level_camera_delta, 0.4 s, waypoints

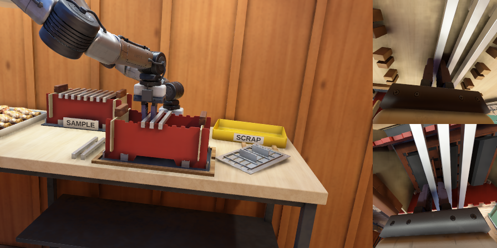R -105 239 1008, 0 100 0, 99 0 -11, 16. L -41 360 1250, 0 100 0, 99 0 -10, 11. Base. Camera 1219, 2 25 97, 100 -7 0

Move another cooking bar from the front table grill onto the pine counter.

R500500500500500500490 L500500500500502500511
